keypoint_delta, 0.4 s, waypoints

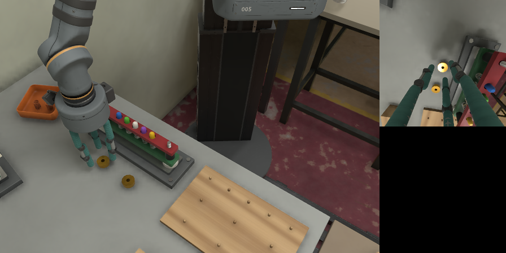R -220 690 486, 0 100 0, -33 0 94, 47. Base. Camera 737, 0 77 64, 100 0 0

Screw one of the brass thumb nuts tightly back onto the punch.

R501529500 B500500500
